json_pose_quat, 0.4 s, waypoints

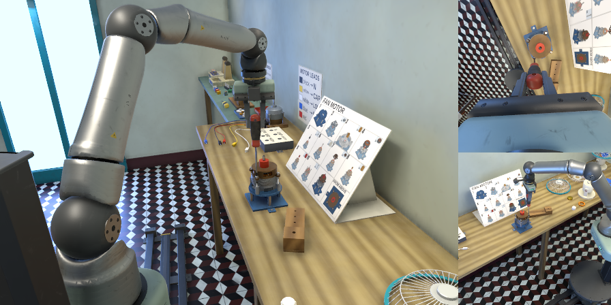R 571 -205 278, 0 1 -100, 17 -98 -1, 29. Base. Camera -439 -409 610, 89 25 -38, 25 -97 -7
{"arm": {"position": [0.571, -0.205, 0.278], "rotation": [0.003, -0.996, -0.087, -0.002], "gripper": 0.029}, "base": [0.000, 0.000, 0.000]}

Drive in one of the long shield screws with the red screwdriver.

{"arm": {"position": [0.570, -0.203, 0.284], "rotation": [0.001, -0.925, -0.380, 0.003], "gripper": 0.021}}
